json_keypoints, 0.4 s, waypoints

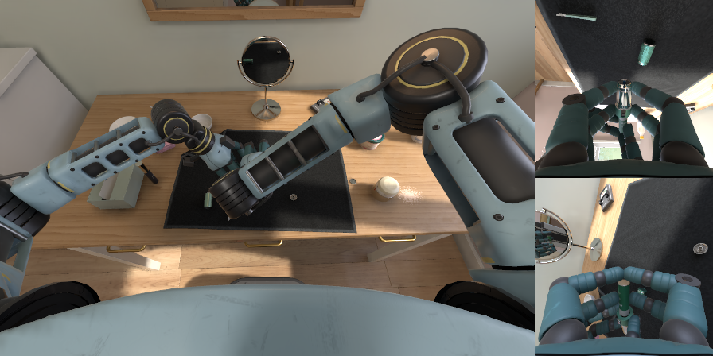R 446 1 139, 74 -26 -63, -68 -30 -67, 0, tips 19 -7 108, 19 7 108, -19 13 109, -19 -13 109. L 431 68 122, 5 -52 -85, 99 11 -1, 14, tips 19 15 130, 19 -15 130, -19 -17 130, -19 16 130. Base. Head 0 60. Camera 120 1 618, 49 0 -87, 0 -100 0
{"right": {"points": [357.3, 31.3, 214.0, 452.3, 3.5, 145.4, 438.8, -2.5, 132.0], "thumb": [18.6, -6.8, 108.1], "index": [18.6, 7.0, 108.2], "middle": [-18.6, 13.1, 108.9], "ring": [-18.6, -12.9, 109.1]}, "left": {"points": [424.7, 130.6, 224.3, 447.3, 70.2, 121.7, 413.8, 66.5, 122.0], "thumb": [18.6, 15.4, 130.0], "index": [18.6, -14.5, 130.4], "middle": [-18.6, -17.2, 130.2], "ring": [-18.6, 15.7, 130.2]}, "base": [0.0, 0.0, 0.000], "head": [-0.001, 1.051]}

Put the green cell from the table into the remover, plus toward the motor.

{"right": {"points": [356.9, 35.9, 210.4, 452.3, 5.8, 143.4, 438.8, -0.7, 130.1], "thumb": [18.6, -6.3, 107.7], "index": [18.6, 5.4, 107.1], "middle": [-18.6, 10.3, 107.2], "ring": [-18.6, -9.9, 107.2]}, "left": {"points": [424.0, 130.8, 223.8, 439.8, 69.7, 121.3, 419.8, 67.6, 121.4], "thumb": [18.6, 0.2, 123.9], "index": [18.6, 13.4, 114.4], "middle": [-18.6, 11.0, 116.1], "ring": [-18.6, -14.9, 112.7]}, "base": [-0.1, -0.3, 0.000], "head": [-0.002, 1.051]}
